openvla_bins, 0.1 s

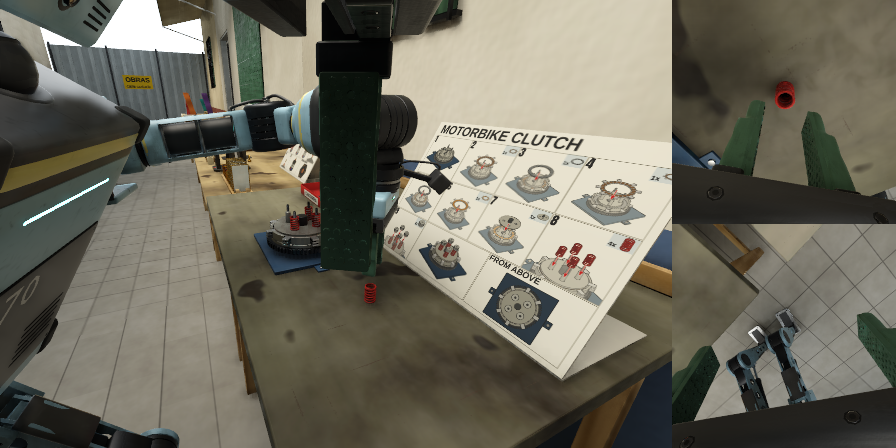R -4 29 76, -1 93 36, -14 36 -92, 110. L 57 59 495, -1 93 37, -34 34 -87, 31. Base. Camera 307, 1 -93 -36

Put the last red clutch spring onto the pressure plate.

128 128 128 128 128 128 255 128 134 130 128 128 128 72 128 128 128
